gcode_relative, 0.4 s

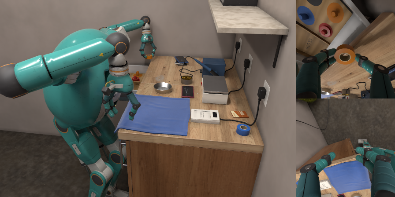R 379 -337 318, 0 0 -100, -100 1 0, 50, tips 0 -34 145, 12 33 146, -12 33 146. L 45 614 186, 19 -19 -96, 62 78 -3, 43, tips 0 30 145, 12 -30 146, -12 -30 147. Base. Camera 757 -944 757, -37 80 -47, 91 41 -1

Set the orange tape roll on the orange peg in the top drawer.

T1 G91 G1 X0.0 Y0.0 Z0.0 A0.0 B0.0 C0.0 S50.3
T2 G91 G1 X-70.8 Y-0.2 Z-57.5 A2.7 B0.8 C-3.9 S28.4
